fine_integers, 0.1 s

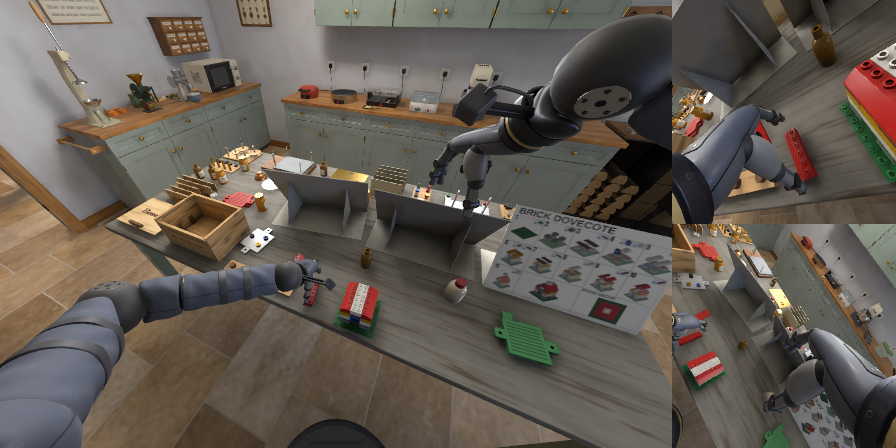R 460 -205 481, -1 0 -100, 99 14 -1, 89, tips 15 -5 124, 24 99 125, 6 99 125, -10 40 66, -22 39 60. L 541 80 56, 0 0 -100, -97 23 0, 96, tips 15 12 123, 23 -105 125, 7 -106 125, -10 -40 66, -22 -40 59. Base. Head 0 43. Camera 133 0 713, 73 0 -68, 0 -100 0
46014,-20454,48068,-20618,-23626,114,8880,1481,-507,12441,2365,9857,12533,619,9888,12548,-991,4025,6611,-2157,3928,5971,54117,8025,5631,-19524,24558,26,9600,1489,1230,12296,2340,-10450,12473,662,-10625,12510,-983,-4036,6611,-2162,-3960,5936,0,0,0,1,7508

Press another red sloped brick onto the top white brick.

46033,-20435,48040,-20620,-23625,117,8890,1496,-528,12437,2358,9881,12578,613,9883,12553,-992,4024,6620,-2138,3930,5980,54131,8020,4616,-19531,24551,27,9600,1494,1236,12311,2342,-10558,12463,657,-10640,12508,-988,-4048,6549,-2172,-3971,5888,2,0,0,21,7506
